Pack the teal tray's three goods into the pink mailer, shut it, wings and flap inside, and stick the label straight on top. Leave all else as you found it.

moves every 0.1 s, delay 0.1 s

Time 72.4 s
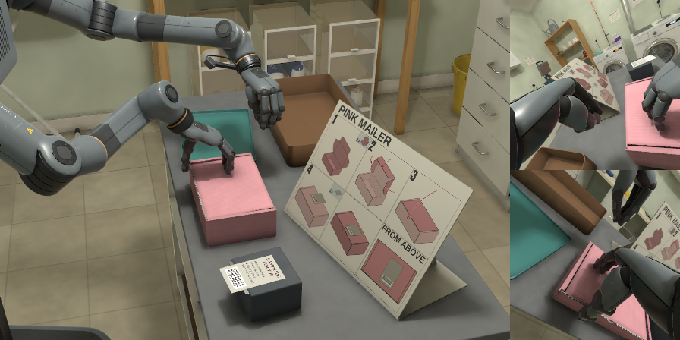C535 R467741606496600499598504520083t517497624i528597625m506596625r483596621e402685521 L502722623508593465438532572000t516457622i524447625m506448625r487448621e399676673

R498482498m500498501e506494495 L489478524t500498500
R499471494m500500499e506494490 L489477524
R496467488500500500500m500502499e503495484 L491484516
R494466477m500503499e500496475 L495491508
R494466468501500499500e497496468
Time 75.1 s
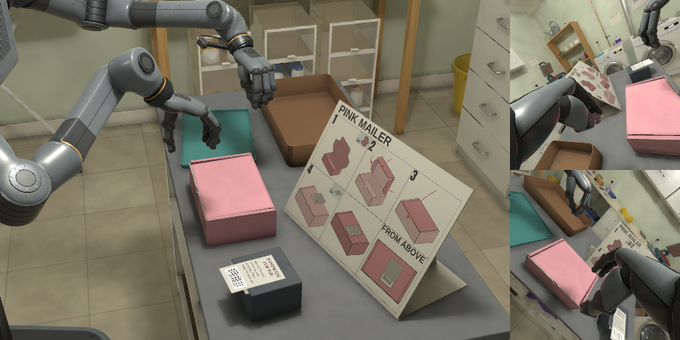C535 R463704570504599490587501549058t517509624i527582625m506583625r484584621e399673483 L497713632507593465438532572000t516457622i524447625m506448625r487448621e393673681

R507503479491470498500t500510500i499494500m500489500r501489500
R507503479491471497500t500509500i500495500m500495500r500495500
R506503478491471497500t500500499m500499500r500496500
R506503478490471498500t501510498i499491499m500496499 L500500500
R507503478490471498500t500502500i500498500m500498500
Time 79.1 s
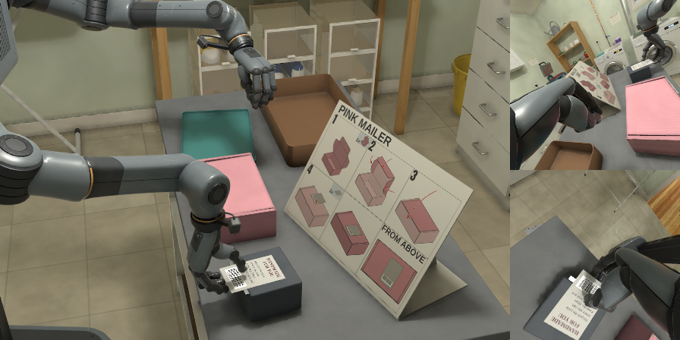C535 R485743510557579523427561470035t517521624i526573625m506573624r485573621e402655474 L497713632507593465438532572000t516457622i524446625m506448625r487448621e393672681

hold
Rt500503500i500495499m500498500r500497500
Rt500505500i499493499m500496500r501494500
Rm500496500 Li500502499
Rt500504500i500496500m500496500r501494500
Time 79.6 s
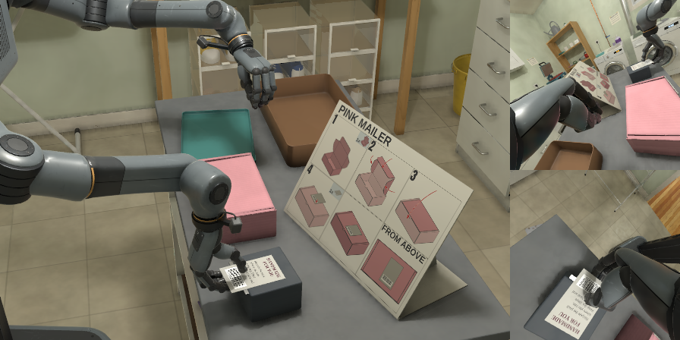C535 R485743510557579523427561470027t517525623i525566624m506569624r486568621e402655474 L497713632507593465438532572000t516457622i524447625m506448625r487448621e393672681

Rt500504500i500496500m500496500r501494500
Ri500496500m500496500r501494500
Rt500504500i500496500m500496500r501494500
Rt500504500i500496500m500496500r501494500
Rt500504500i500496500m500496500r501494499
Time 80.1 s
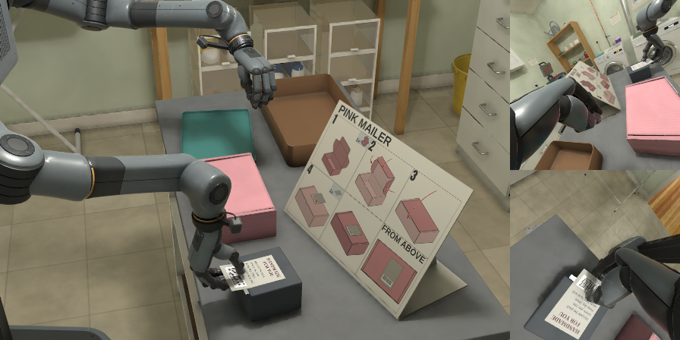C535 R485743510557579523427561470015t517530624i525561624m506563624r486559621e402655474 L497713632507593465438532572000t516457622i524447625m506448625r487448621e393672681

Rt500504500i500496500m500496500r501494499
Rt500504500i500496500m500496500r500495500
Rt500505500i500496500m500496500
Rt500505500i500495500m500495500r500498500
Rt499500500i500495500m500495500
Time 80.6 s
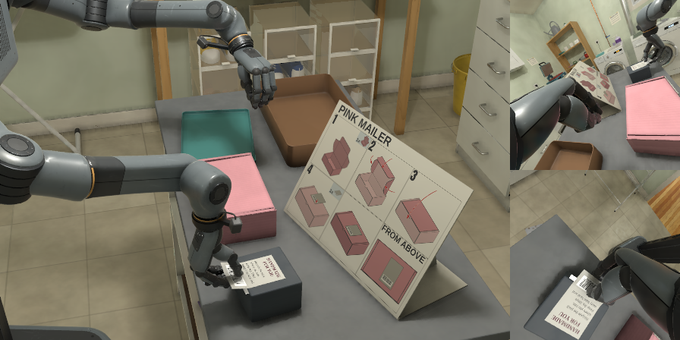C535 R485743510557579523427561470004t517536624i524555625m506557624r487552621e402655474 L497712632507593465438532572000t516457622i524447625m506448625r487448621e393672681

Ri500500499m500495500
Rt500505499i500498499m500501500r500497500
Rt501511497i500497499m500500499
Rt501514496i499493498m500499499
Rt501514495i499491497m500498499
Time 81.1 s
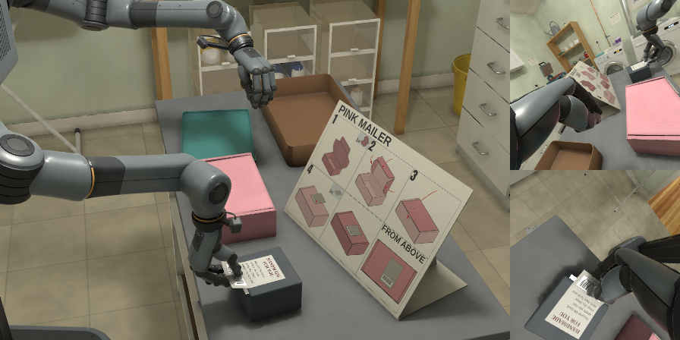C535 R485743510557579523427562470000t517537624i524553625m506554624r487549621e402655474 L497712632507593465438532572000t516457622i524447625m506448625r487448621e393672681

hold
Rt502514495m500499499
hold
hold
R501495500
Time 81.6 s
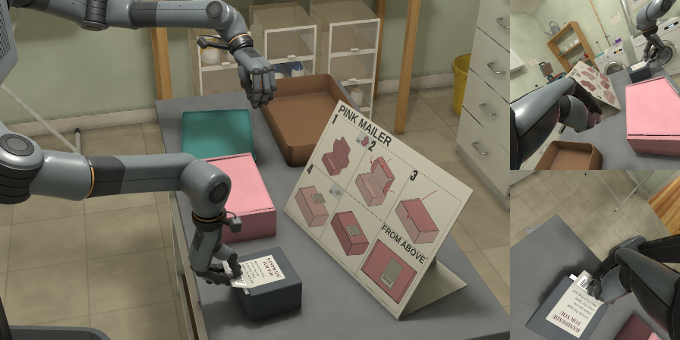C535 R485743510557579523427562471000t517538623i524552624m506553623r487549621e402655474 L497713632507593465438532572000t516457622i524447625m506448625r487448621e393672681

R503488501
R504483501
R504481502t501511496m500498499
R506479503e503489499
R508478503e506487501
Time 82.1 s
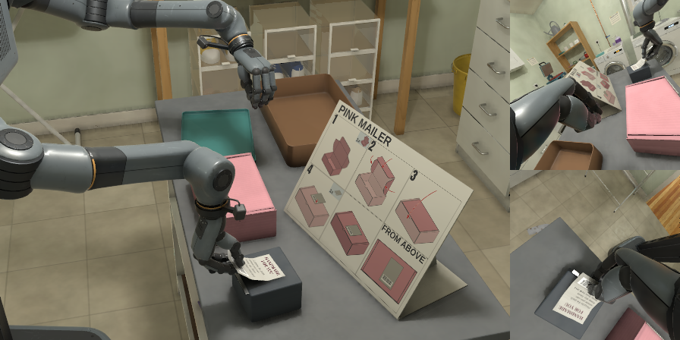C535 R488734511557579523427561470000t516539623i524551624m506553623r487549621e403651474 L497713632507593465438532572000t516457622i524447625m506448625r487448621e393672681

R510476503t502511497
R510474503
R509472504
R508471503
R506472503
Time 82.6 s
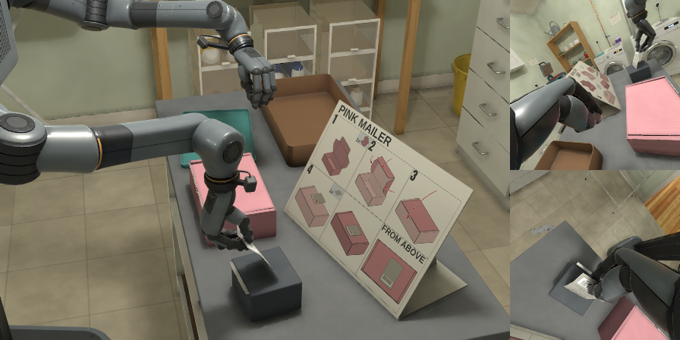C535 R493719513557579523427561470000t516540623i524552624m506554623r487549621e406645474 L497713632507593465438532572000t516457622i524447625m506448625r487448621e393672681

R504476502 Lt500499499
R501487501
R501496500
Lt500498500
R500500500
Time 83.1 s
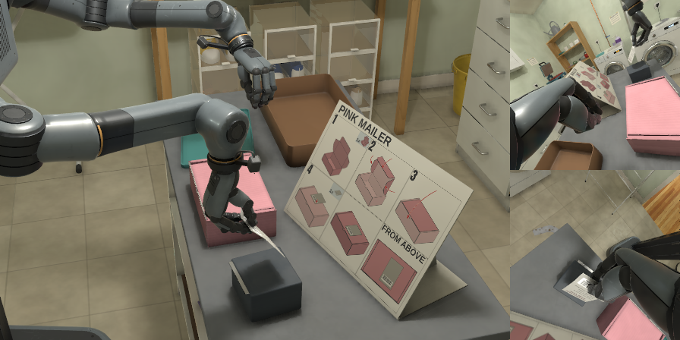C535 R494713513557579523427561470000t516540623i524552624m506554623r487549621e406643474 L497713632507593465438532572000t516458622i524447625m506449625r487448621e393672681

R499499502
R497498514501501499500
R495497528501502499500
R492496540501503499500
R491495549501503499500
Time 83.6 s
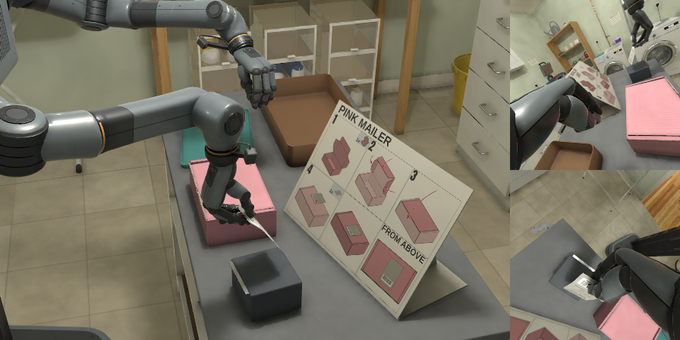C535 R491712524558578522427563473000t516540623i524552624m506554623r487549621e408643476 L497712632507593465438532572000t516457622i524447625m506449625r487448621e393672681

R490495552501503499500
R490497552501504498500e513502518 L499500500
R490499552502504498500e513503520 L495497497503503500500
R490500552502503499500e513506523 L491495495507507500500
R490503550502503499500e513507525 L489493493510509500500
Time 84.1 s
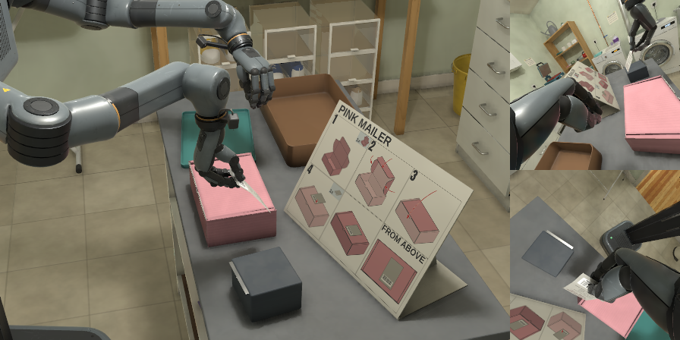C535 R486710552562576520427565479000t516540623i524552624m506554623r487549621e415646487 L495712631506595470442528576000t516457622i524447625m506449625r487448621e393671682

R491505548501503498500 L487493492511510500500
R491507548501503499500 L486493492511511500500
R491508547502503499500 L486493492510511501500
R491509546502503498500 L487493493510510501500
R491509544501503498500 L487493493510509500500
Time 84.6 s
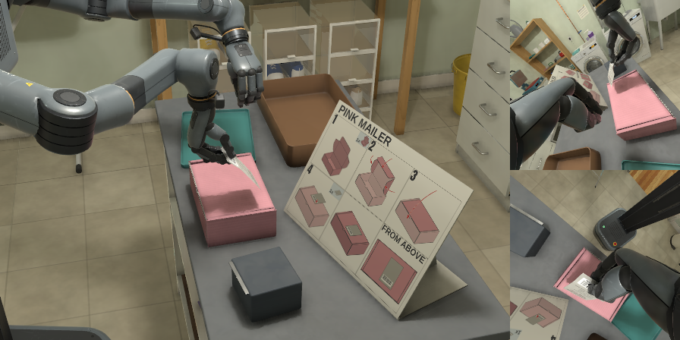C535 R480714578565574518427567486000t516540623i524552624m506554623r487549621e420651503 L488708628501599489458510590000t516457622i524447625m506449625r487448621e396666684

R492507537501502499500t502510497i499492497m500497499 L488494492509509500500
R494505527501502499500 L490495494508508500500
R497503514
hold
L500500499500500501500
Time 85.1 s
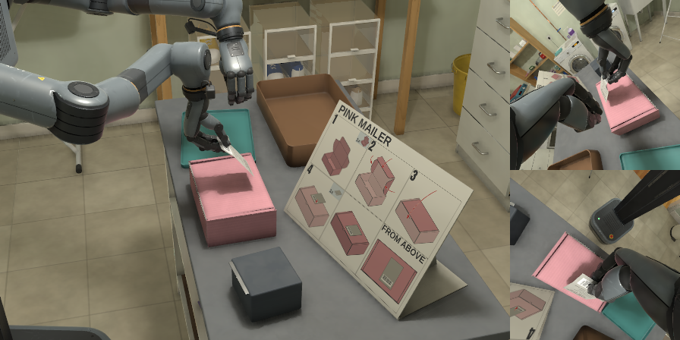C535 R478717591566573517428568489000t516539623i524551624m506554624r487549621e422653513 L484706626501600500468500595000t516457622i524447625m506449625r487448621e397664684

hold
hold
R499509500502500498500 L501506490
R497519499503501495500 L503512480i500502499
R497522498502501495500 L505516474
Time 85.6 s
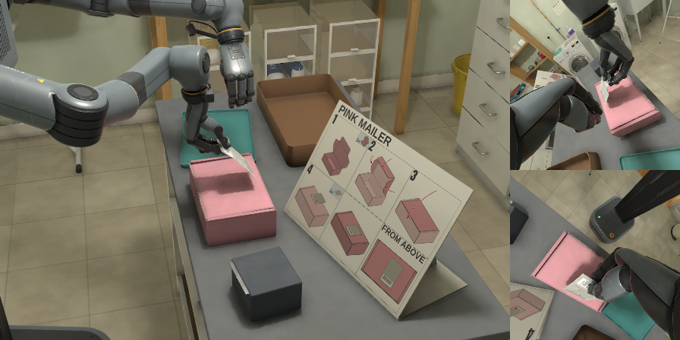C535 R477721591569570518430571491000t516539624i524551624m506554624r487549621e421655511 L484709622499600500468500595000t516457622i524447625m506449625r487448621e399665681

R497519498502501496500 L506517472
R496516499 L505519472i500502500
R495514499 L504518472
R495511500499500501500 L504517473
R494512499499500502500 L504517473
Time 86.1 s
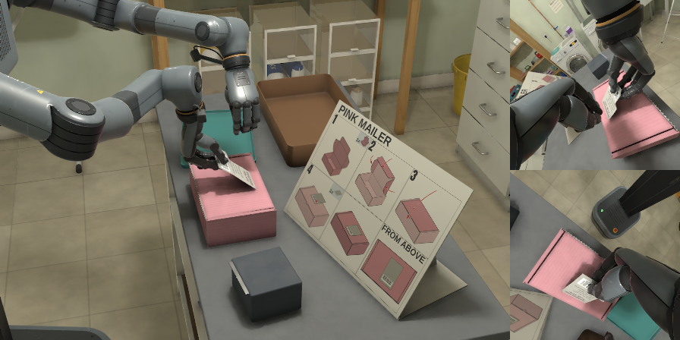C535 R476729590571568518432573492000t516539624i524551624m506554624r487549621e419660511 L488719607499600500468500595000t516457622i524447625m506449625r487448621e405670672

R494512499500500503500 L505517472
R495511498500500503500 L505518472
R495510498499500503500 L505518473
R495510499499500504500 L504518474
R498506500 L502517480500500499500
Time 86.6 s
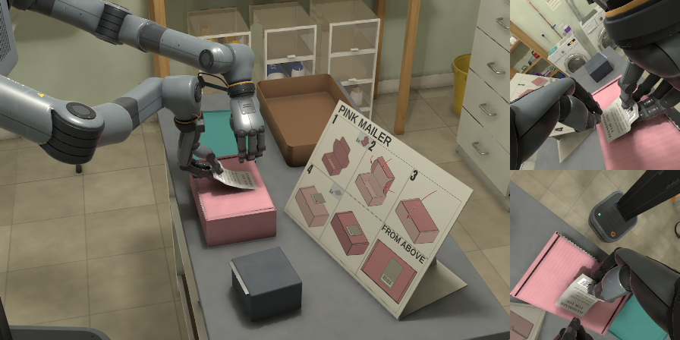C535 R473736589567573517428569492000t516539624i524551624m506554624r487549621e418662512 L491729592499600500468500595000t516458622i524447625m506449625r487448621e410674660

R501502501 L500517485e504502489
R502500501 L499516491e501502493
R502500501 L497516495
L496516498i500503499
L496514499e499501500
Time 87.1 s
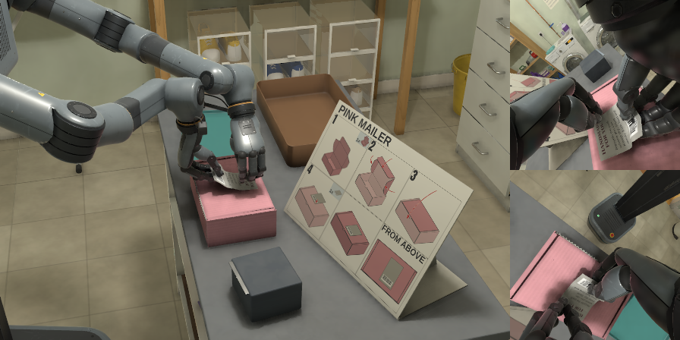C535 R473737589566573517427568492000t516539624i524551624m506554624r487549621e418662513 L490738587500600500468500595000t516458622i524447625m506449625r487448621e410676656

R500499500 L497508499e501499502
Li500502499
hold
hold
hold
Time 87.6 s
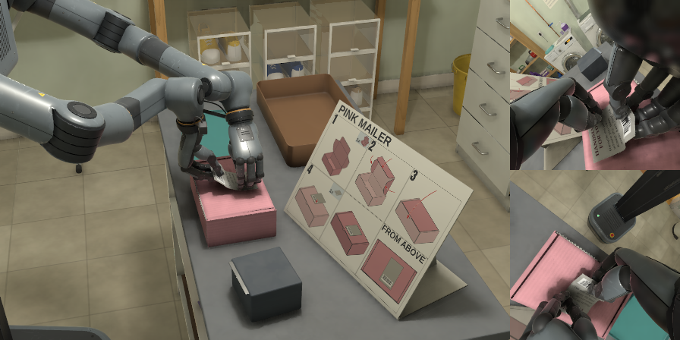C535 R473736589566573517427568492000t516539624i524551624m506554624r487549621e418662513 L489740587500600500468500595000t516458622i524447625m506449625r487448621e410676656

hold
L500502500
L500504500
L500505500
L500505500t501494498i500505499m500502499
L499506501t503483493i499510496m500505497
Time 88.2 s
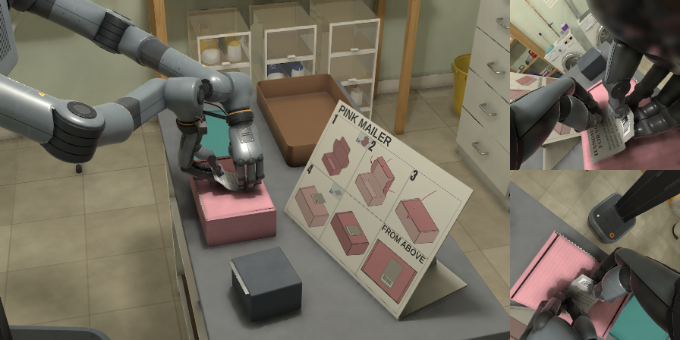C535 R473736589566573517427568492000t517539624i524551624m506554624r487549621e418662513 L490741587500600499468501595000t516458622i524448625m506449625r487448621e410676655

L499506501t505472486i499516492m500509495
R501500500 Lt505471485i499517491
Lm500509495
hold
hold
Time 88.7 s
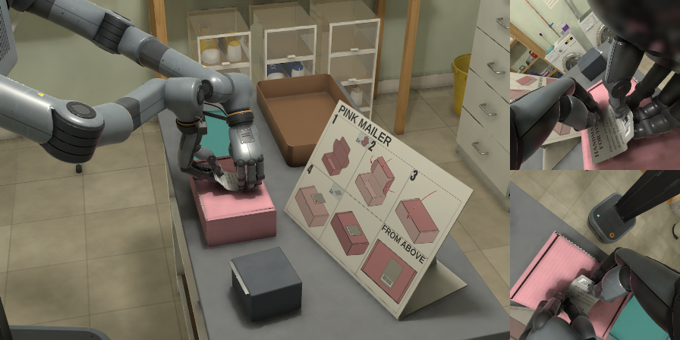C535 R473736589566573517427568492000t517539624i524551624m506553624r487549621e418662513 L490741587500600499468501595000t515454621i524449624m506448624r487448621e410676655

L499498503t506473487
L497495508
L496496513501501500500
L496499516t504483492i499512495m500508497
L496503513t503492496i499507497m500505498
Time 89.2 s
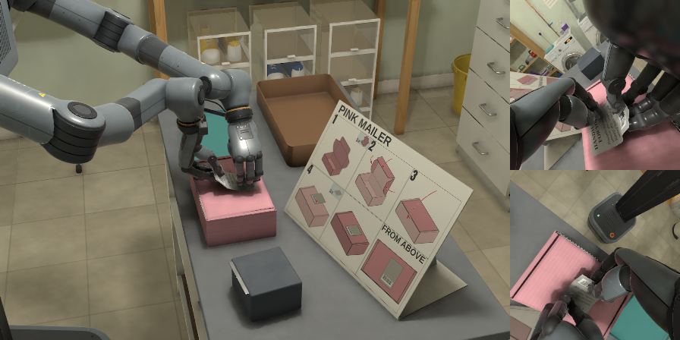C535 R474736589566573517427568492000t517539624i524551624m506553624r487549621e418662513 L488740591500600500468500595000t515452622i524448624m506447625r487448621e408676659

L497506508t502499499i500503499m500503499
L499505503t501503500i500501500m500501500
L499505502501500501500i500501500
L499504502t500500499
hold
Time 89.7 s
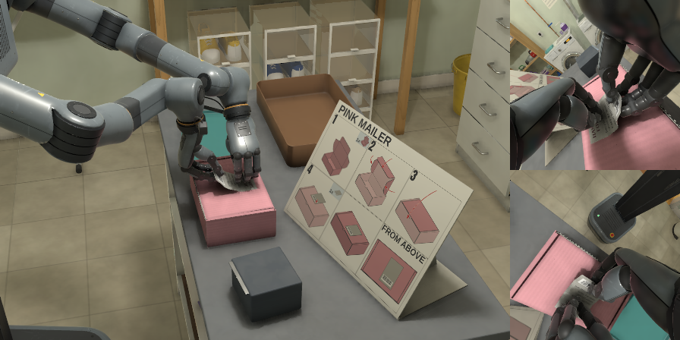C535 R473736589566573517427568492000t517539624i524551624m506553624r487549621e418662513 L488741594500600500468500595000t515457622i524447625m506448626r487448621e408676661

hold
L499504501
L499505500
L499506500
L499506501m500501499
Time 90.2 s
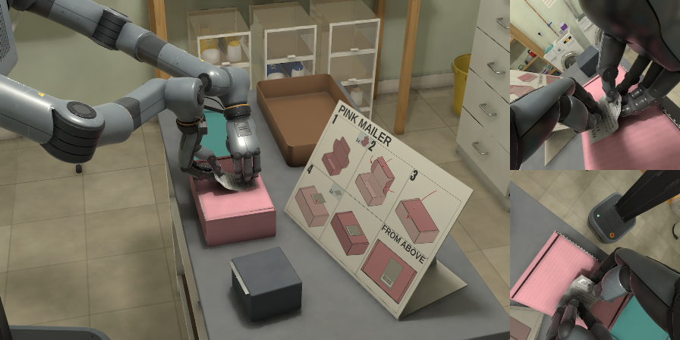C535 R473736589566573517427568492000t517539624i524551624m506553624r487549621e418662513 L488741594500600500468500595000t515457622i524448625m506448626r487448621e408676660

hold
hold
hold
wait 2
Rt501505498i500496498m500498499 Li500499500
Rt500501500i500499500m500499500
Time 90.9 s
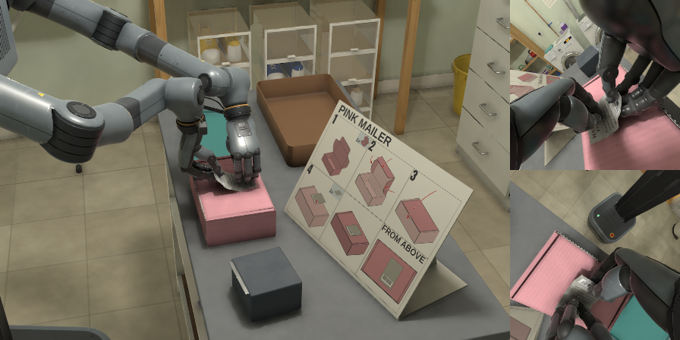C535 R473736589566573517427568492000t516539624i524551624m506553624r487549621e418662513 L488741593500600500468500595000t515457622i524448625m506448625r487448621e408676660

Rt500499500i500501500m500501500r500501500
Rt500498500i500502500m500502500r500502500
Rt500498500i500503500m500503500r500503500
Rt500497500i500503500m500503500r500504500 L499506501
Rt500493500i501511500m500508500r499507500
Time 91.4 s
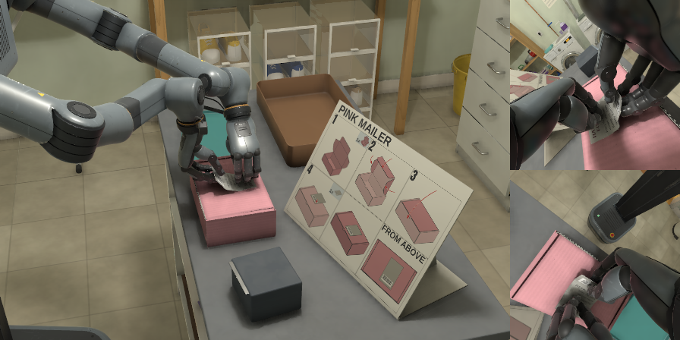C535 R473736589566573517427568491004t516536624i524556625m506558624r487552621e418662513 L488741594500600500468500595000t515457622i524447625m506448625r487448621e408676660

Ri501511500m500509500r499512500
Ri501509499m500507500r499508500
Rm500504500r499506500
R497499499m500501500r500502500
R492497498m500499500
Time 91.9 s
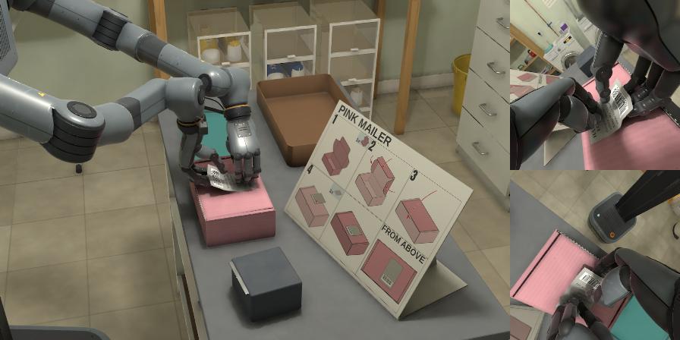C535 R473736589566573517427568491021t516530624i525566624m506568625r486563621e418662513 L488741594500600500468500595000t515457622i524447624m506449625r487448621e408676660

R488497497i500500499
R485499497i500499500m500497500
R484500496i500497501m500496500 L499505501
R485501496 Li500501500m500499501
R488501498 L500506500
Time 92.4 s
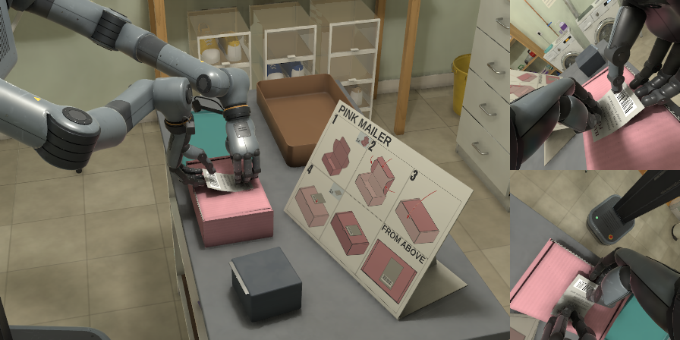C535 R465735587566573517427568491018t516530624i525564625m506564625r486563621e417663507 L487742594500600500468500595000t515457622i524447625m506449624r487448621e407676660

Ri500499500
Ri500499500
Lt501499499
hold
hold
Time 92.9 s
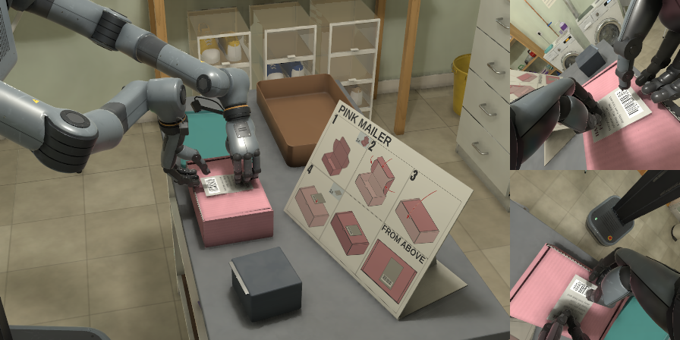C535 R464735587566573517427568492017t516530624i525563625m506563625r486563621e416663506 L488742594500600500468500595000t516458622i524448625m506450624r487448621e408676660

hold
R502501500
hold
hold
hold
R491502498499498497500
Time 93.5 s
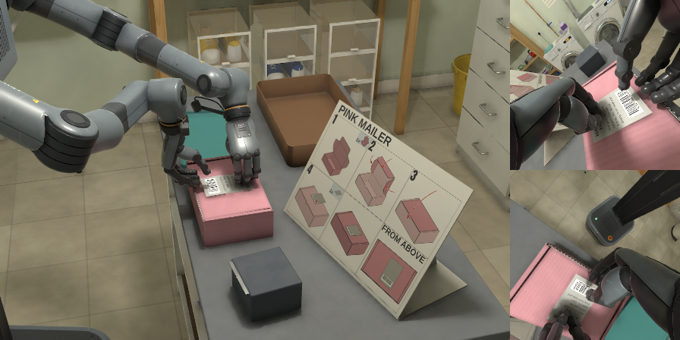C535 R464736587566573517427568492017t516530624i525563625m506563625r486563621e416663507 L488742594500600500468500595000t516459621i524448625m506450624r487448621e408676660

R480504496498497494500
R476508495498497492500
R477513496498497491500
R484521497499498491500
R492527499500499492500
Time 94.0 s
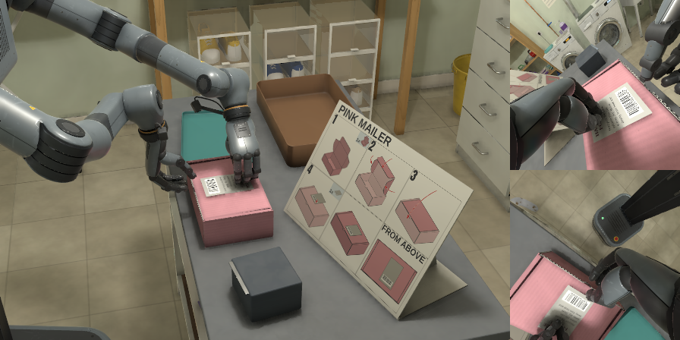C535 R454740585575564518437577486017t516530624i525563625m506563625r486563621e413667501 L488742594500600500468500595000t516459621i524448625m506450624r487448621e408676660

R498528500501499494500 Lt500498500
R502525500501499496500
R504520501
R507513502
R505507501500500500500
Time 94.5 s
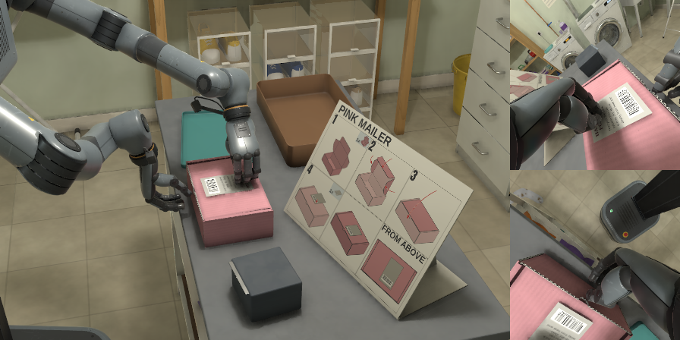C535 R454752585579557520444582486017t516530624i525563625m506563625r486563621e410673504 L488742594500600500468500595000t516458622i524448625m506450624r487448621e408676660

L499506501i500501500
Rt500498500
hold
hold
Rt501498501 L496506500
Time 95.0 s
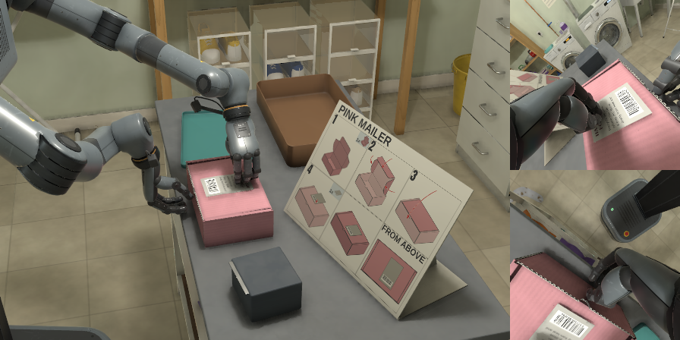C535 R454753585580557520444582486015t516532623i525563625m506563625r486563621e410673504 L488742594500600500468500595000t516458622i524448625m506449624r487448621e407676660

L492505499
Rt501497501 L487505498
L485505497
Rt500496501 L483505497
L483504496
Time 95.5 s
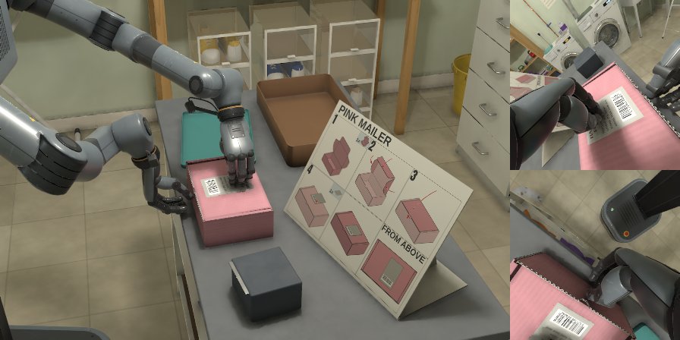C535 R454753586580557520444582486015t517532623i525563625m506563625r486563621e410673504 L483742593500600501468500595000t515458622i524448625m506449625r487448621e404678664

Rt500496501 L483504496
Rt500495501 L483504496
L483504496
L484504497
L485504497
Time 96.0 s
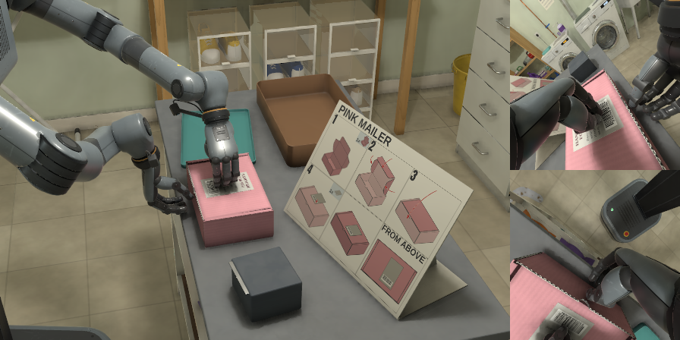C535 R454753586580557520444582486015t517532623i525563625m506563625r486563621e410673504 L474742590500600501468499595000t515458622i524448625m506449625r487448621e399680668

Rt500495501 L488504497
L493503498
Rt500494501 Li500501499
Lm500499500
Lm500500501
